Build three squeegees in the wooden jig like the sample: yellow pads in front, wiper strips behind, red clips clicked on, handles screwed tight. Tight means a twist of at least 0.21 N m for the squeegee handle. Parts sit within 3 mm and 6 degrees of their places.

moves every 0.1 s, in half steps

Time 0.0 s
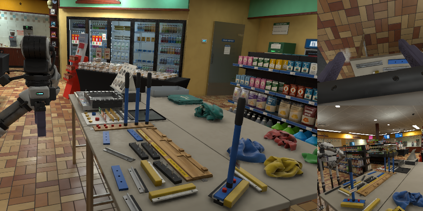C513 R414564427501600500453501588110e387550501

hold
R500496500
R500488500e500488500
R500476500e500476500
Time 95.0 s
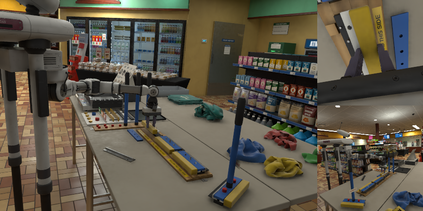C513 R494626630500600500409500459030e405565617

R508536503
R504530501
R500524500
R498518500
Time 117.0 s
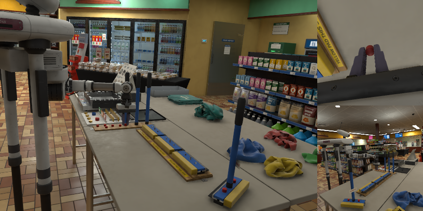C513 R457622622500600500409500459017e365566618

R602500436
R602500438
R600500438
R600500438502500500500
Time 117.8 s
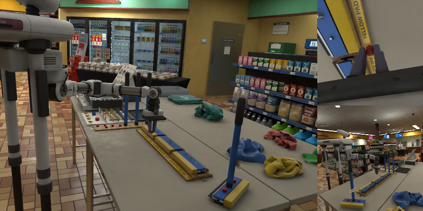C513 R499622597499600500409499459017e409566616

R602500438
R600500438
R594502441
R585502448
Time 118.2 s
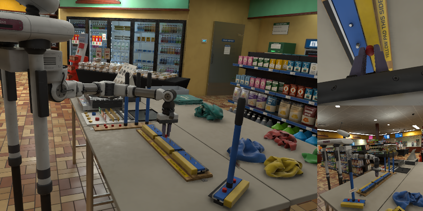C513 R519622584500600500409500459017e430565606

R569504460
R549506471
R527504484
hold
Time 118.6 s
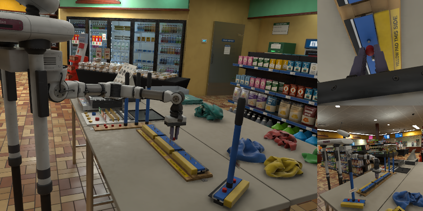C513 R528623579500600500409500459017e440565599

hold
hold
R503514494
R506528489
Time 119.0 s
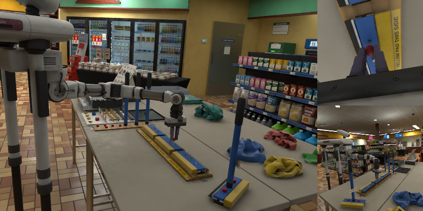C513 R528624578500600500409500459017e440565599

R503532490
R501524496
R500518500
R500516500
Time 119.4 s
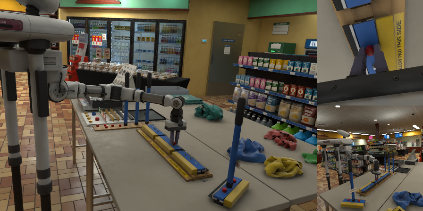C513 R528629577500600500409500459017e441568598

R500516500
R500516500
R500520500
R500526500
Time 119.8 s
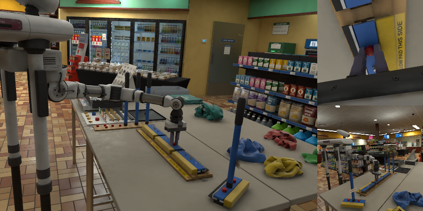C513 R528630577501600500409501459017e441568598

hold
hold
R500514500
R500504500
R500498500
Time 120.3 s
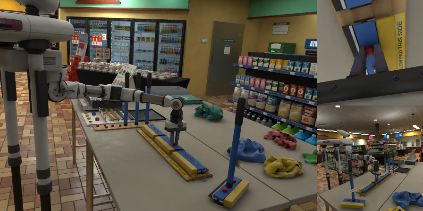C513 R528630577500600500409500459017e441568598

R500494500
hold
hold
R500496502
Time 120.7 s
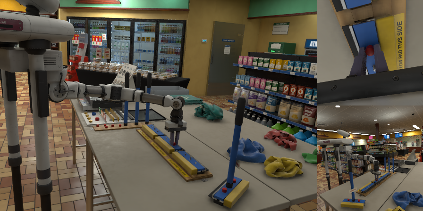C513 R528629577500600500409500459017e441568598

hold
hold
hold
R500502500502500500510
R500504500
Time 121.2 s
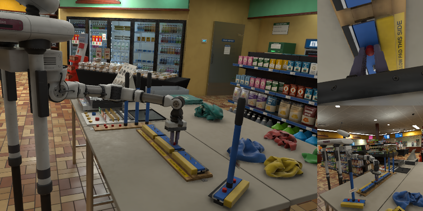C513 R529629578500600500409500459017e441568598

R498504500
hold
hold
R500498500
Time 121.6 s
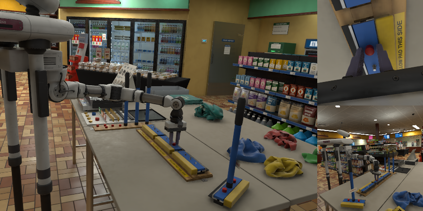C513 R528630578500600500409500459027e441568598

R498484502
R491466509
R468464528500498500500
R443472544e441496544
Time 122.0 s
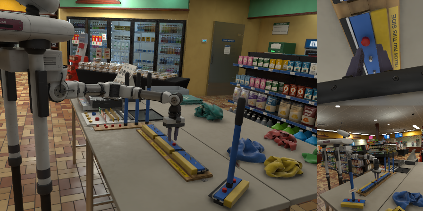C513 R524624581500600501409501458027e438565600

R422484561498496500500e421506553
R413492568498496500500
R409498571500496502500
R409498571500496502500
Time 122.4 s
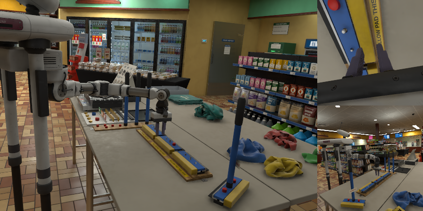C513 R506622595500600500410501456027e420566611

R409498571500496502500
R409500571500496500500
R409500571500496500500e401506524
R409500571500496500500e402506518
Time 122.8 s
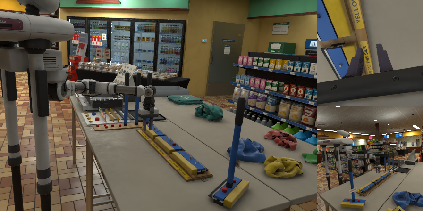C513 R487622609501600501411501454027e400566618

R409500571498496502500e405502512
R409500571498496502500e410500507
R411500572500496502500e413502501
R411500572500496500500
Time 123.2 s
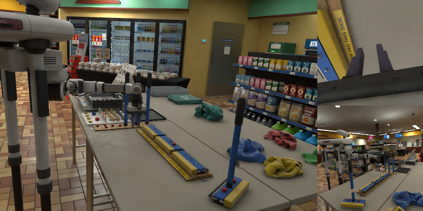C513 R469622623500600500413500451027e381567619

R409500571500496500500
R409500571500494500500
R409500571
R409500571500496502500
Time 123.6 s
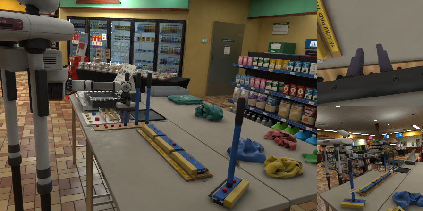C513 R450622638501600500414501449027e364566617

R409500571500496502500
R409502571500496500500e438504481
R409502571500496500500
R411504570500496500500
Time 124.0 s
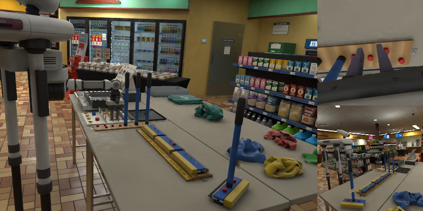C513 R431623652500600500416500446027e351566614

R417504567500496500500
R424510560500496500500
R443516544
R461520531502498502500
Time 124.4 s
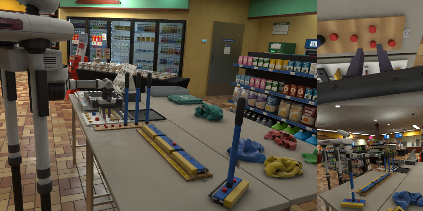C513 R417625663501600500417500444027e344565611

R482516515
hold
hold
hold
R498514500
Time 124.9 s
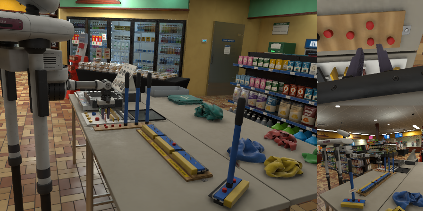C513 R415626664500600500417500444027e344566611

R498530500500500498500
R498546500
R498550500
R500544500
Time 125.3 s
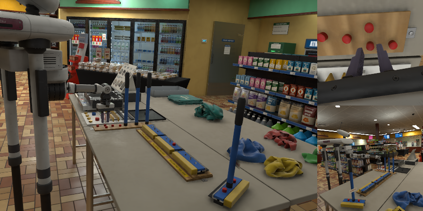C513 R415634665501600500417501444027e344570610

R500532500
R500516500
hold
hold
R500500500500500500473
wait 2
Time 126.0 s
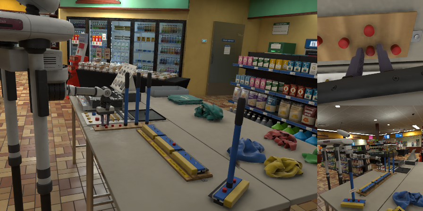C513 R415639665501600500417501444027e344572610

hold
hold
hold
hold
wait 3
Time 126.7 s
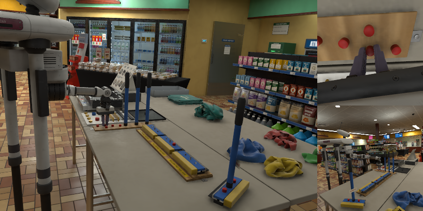C513 R415639665501600500417501444017e344572610

R500480500e498498500
R502460500
R509440493500496500500
R524434485500492500500
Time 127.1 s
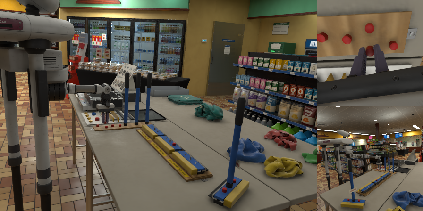C513 R415632664501600500418501443017e344569610

R551440467500486500500
R574456452500478500500
R589474442500474502500
R594488439498472502500
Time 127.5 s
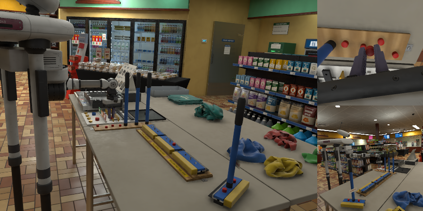C513 R429622656500600501426501432017e350565613

R596496437498472500500e564506522
R596500437500472500500e562512517
R596500439500472500500
R596500437500472500500
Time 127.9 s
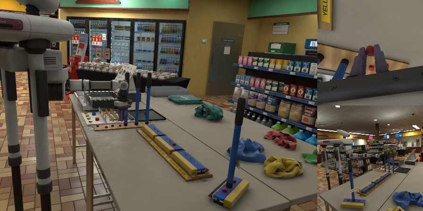C513 R449622643500600500441500419017e363566617

R596502437500472498500
R596502437500472498500
R596500439500472500500
R596500439500472500500
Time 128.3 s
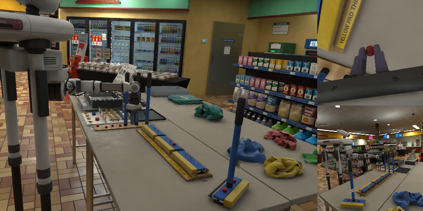C513 R468622631500600500458500409017e379567619

R596500439502472500500e587508497
R594502439502472500500
R594502437500472500500
R596500437500472498500
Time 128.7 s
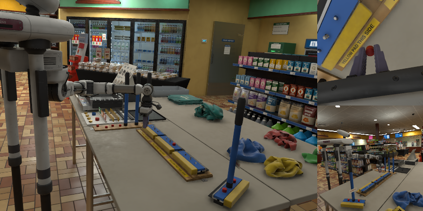C513 R488622618500600500477500403017e398568618

R596500437500472498500
R594500439502472500500
R587500444502474500500
R578500449500476498500
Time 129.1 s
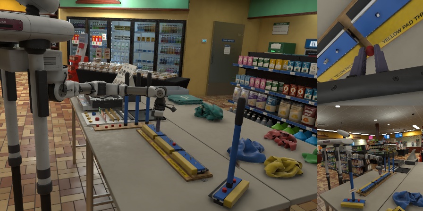C513 R507622606500600500497500400017e418567612

R562500461500480498500
R547502471500486500500
R525500483
R509500493
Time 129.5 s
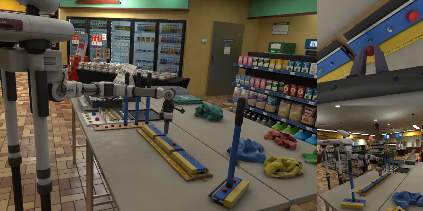C513 R517622599500600500507500400017e428566607

R500500502500500498500
R500500502
R500502500
R504516499
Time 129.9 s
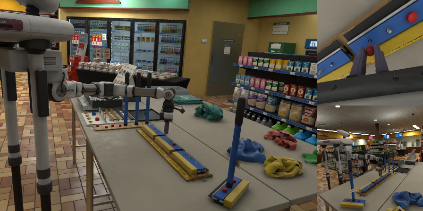C513 R517622600501600500507500400017e428566607

R508530499
R506532499
R504526501
R502520500
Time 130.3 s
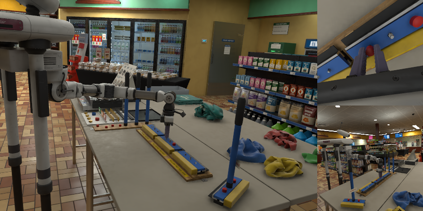C513 R519628600501600500507500400017e429569606

R500518500
R500516500
R500516500
R500520500
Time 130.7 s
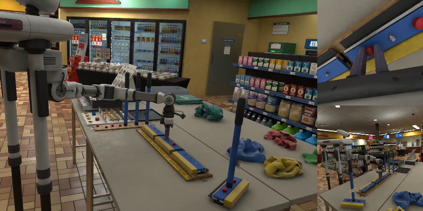C513 R519630600501600500507500400017e429570606

R500526500
hold
hold
R500514500
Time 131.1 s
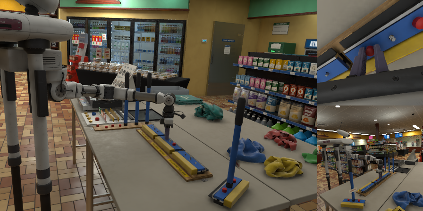C513 R519630599501600500507500400017e429570606

R500504500e502506498
R500498500
R500494500
hold
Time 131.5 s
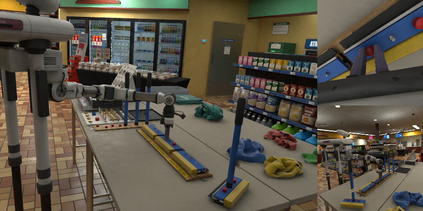C513 R519630599501600500507500400017e429571606

hold
hold
R500500502500500500510
R500504502
hold
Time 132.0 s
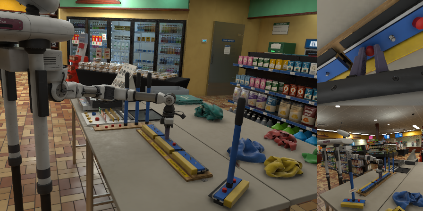C513 R519630600501600500507500400019e429571606

hold
hold
R498498500
R496482499
R491468505
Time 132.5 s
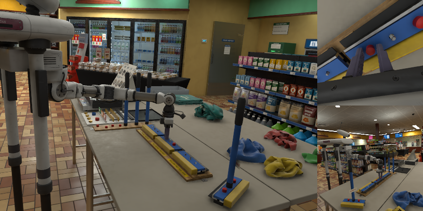C513 R518629600501600500507500400027e428570606

R469464520
R440474534
R418484547
R407490553
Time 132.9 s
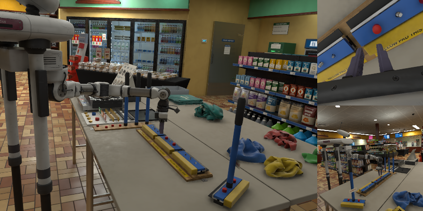C513 R508623605501600500507500400027e418568612

R403496556
R403498554e403510526
R403500554
R403500554
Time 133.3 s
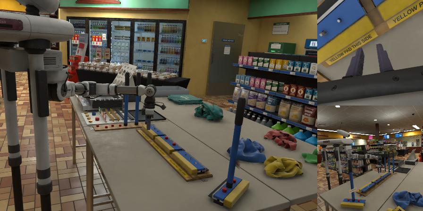C513 R488622617501600501507500400027e398569618

R403502556
R403500554
R403500556
R403500554e410502495
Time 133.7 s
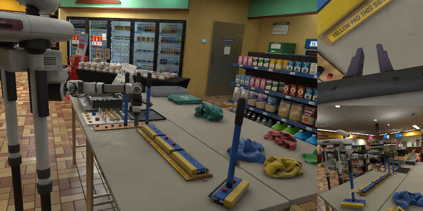C513 R468623628501600501507501400027e378569619

R403500554e413506489
R403500554
R403500556498500500500
R403502556
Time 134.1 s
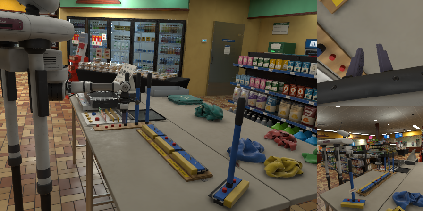C513 R448623639501600500507500400027e361569616

R403502556
R405502555
R410506549
R421510545e453504479
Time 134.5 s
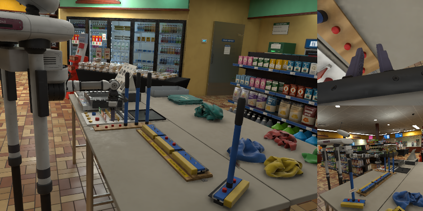C513 R428623650501600500507500400027e347568612

R440516534e468512483
R460520522
R480514511
R493506505
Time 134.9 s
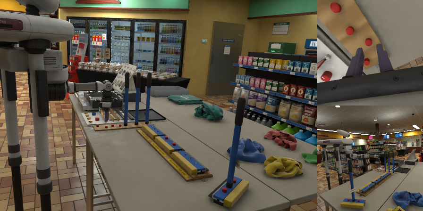C513 R419626655501600500507500400027e342570609

hold
hold
R500514502
R499530504
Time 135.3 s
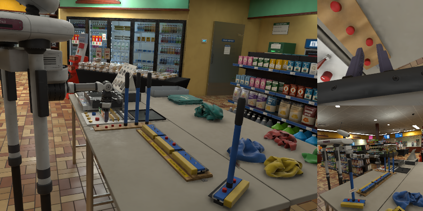C513 R419628655500600500507500400027e342571609

R500546502500500502500
R500550500
R500544500
R500532500
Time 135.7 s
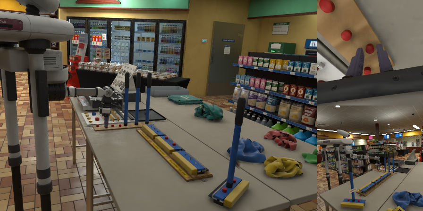C513 R419637656500600500507500400027e343575608

R500516500
R500506500
hold
R500500500500500500473
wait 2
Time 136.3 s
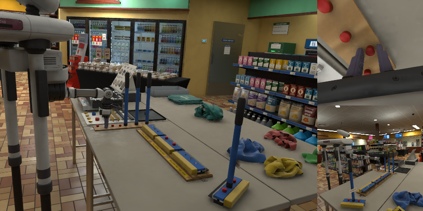C513 R419639656500600500507500400027e343575608

hold
hold
hold
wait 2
R500480500
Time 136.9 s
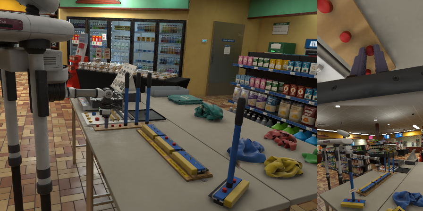C513 R419639656500600500507500400017e343575608

R502460498
R509438491500498500500
R524432477500496500500
R545440456500494500500
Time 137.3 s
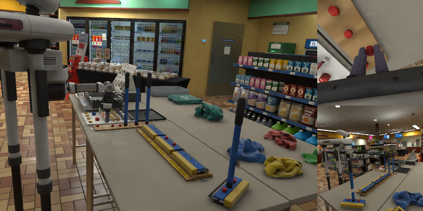C513 R422626652500600500509500400017e343570609

R566456435500492500500e526492514
R578476423500492500500e542502518
R583490417500492500500e548506519
R581498417500490500500e556506520
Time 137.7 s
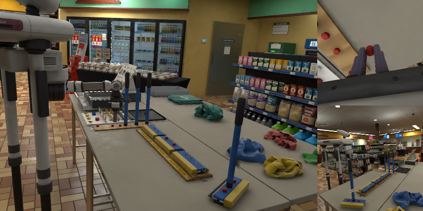C513 R438622637500600501515501401017e350569613

R581500417500490500500e560508519
R583500417498490500500e568510518
R583500417498490500500e574508517
R583502417500492500500e577506515
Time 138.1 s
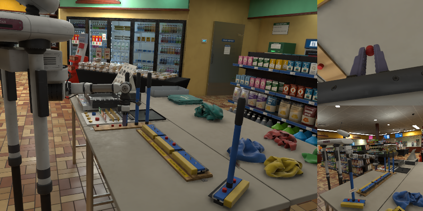C513 R455622620499600500522500402017e364571617

R581502417500492500500e581506512
R583500417500490500500e590510507
R583500417500490500500e590508503
R583502417500490498500
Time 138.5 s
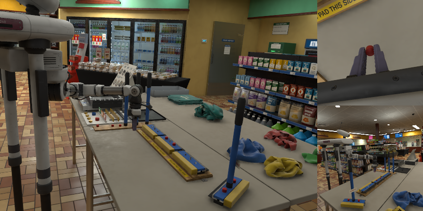C513 R472622603499600500528500404017e382572618

R581502419500490498500
R581500419500490500500
R583500417500492500500
R583500417500492500500
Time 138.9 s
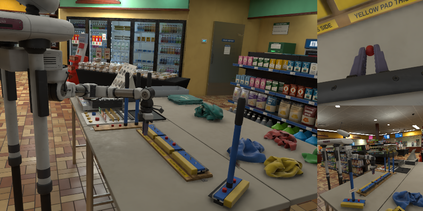C513 R489622587499600500535500406017e402572616

R583502417500490498500
R581502417500490498500e596504464
R581502417500492500500e598504456
R583502419500492500500e596502450
